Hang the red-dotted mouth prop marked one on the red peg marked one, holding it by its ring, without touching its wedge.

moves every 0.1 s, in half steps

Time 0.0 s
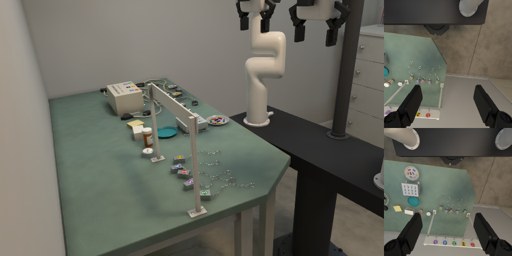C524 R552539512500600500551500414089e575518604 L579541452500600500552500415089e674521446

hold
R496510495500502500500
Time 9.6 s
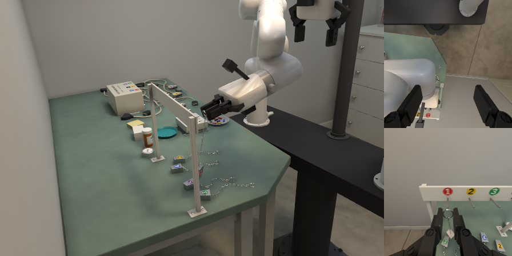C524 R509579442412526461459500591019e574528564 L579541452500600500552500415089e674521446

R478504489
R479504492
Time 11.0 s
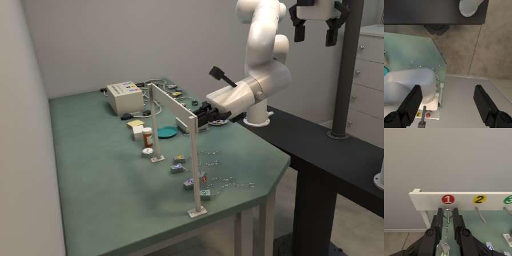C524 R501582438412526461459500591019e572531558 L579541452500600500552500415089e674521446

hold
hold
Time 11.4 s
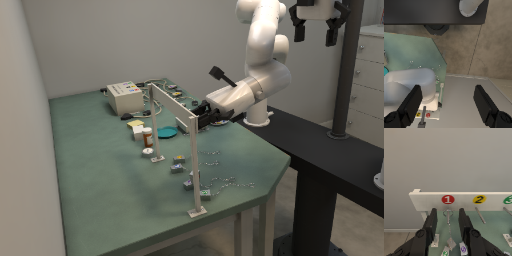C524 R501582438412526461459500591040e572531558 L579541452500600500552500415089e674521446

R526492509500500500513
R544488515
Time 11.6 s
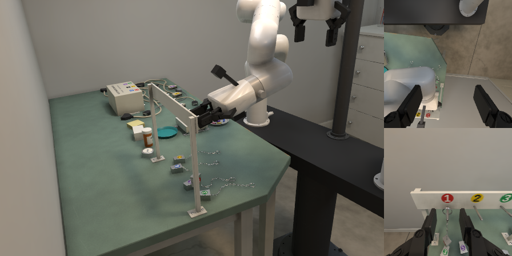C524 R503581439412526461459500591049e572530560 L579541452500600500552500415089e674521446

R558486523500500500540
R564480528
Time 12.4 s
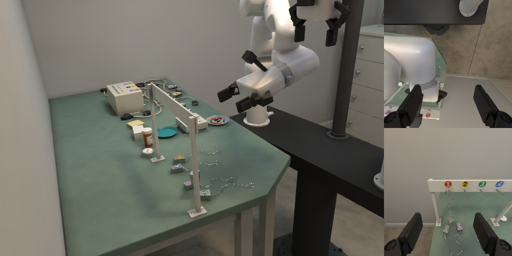C524 R523576447412526460459500591088e576524571 L579541452500600500552500415089e674521446

hold
hold
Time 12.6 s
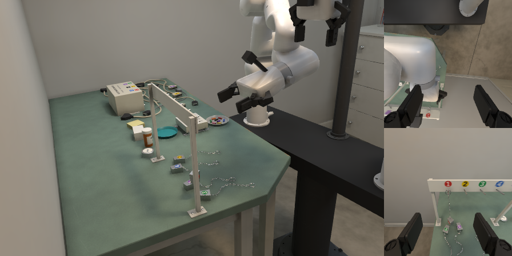C524 R523576447412526461459500591088e576524571 L579541452500600500552500415089e674521446

hold
hold
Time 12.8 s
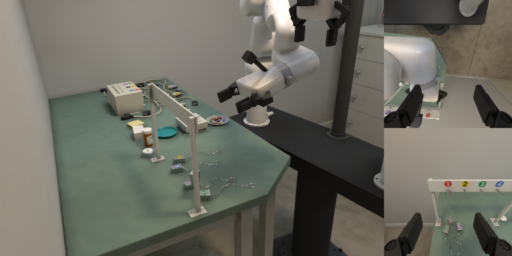C524 R523576447412526461459500591088e576524571 L579541452500600500552500415089e674521446

hold
hold
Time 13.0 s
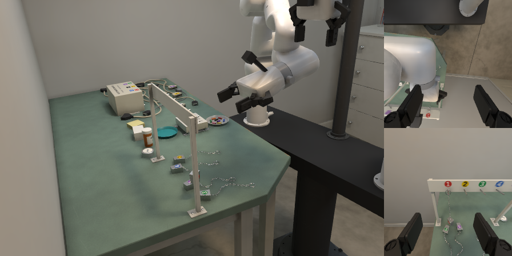C524 R523576447412526461459500591088e576524571 L579541452500600500552500415089e674521446

hold
hold
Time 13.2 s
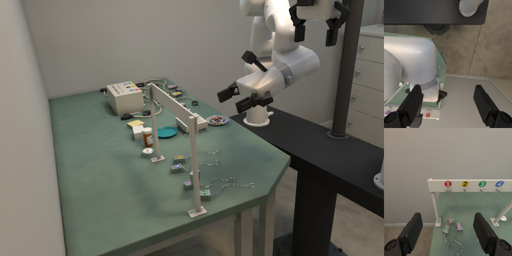C524 R523576447412526461459500591088e576524571 L579541452500600500552500415089e674521446

done
